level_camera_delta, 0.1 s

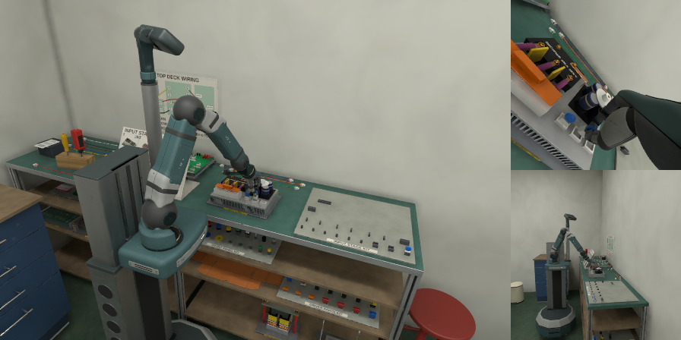R 34 768 1280, 18 98 -5, 44 -3 90, 0, tips 15 38 124, 16 54 125, 7 45 63. Base. Camera 867, 2 45 89, 100 -4 0

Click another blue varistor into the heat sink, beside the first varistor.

R500504499500501501500t501506498i501493498m500500500 B500500500
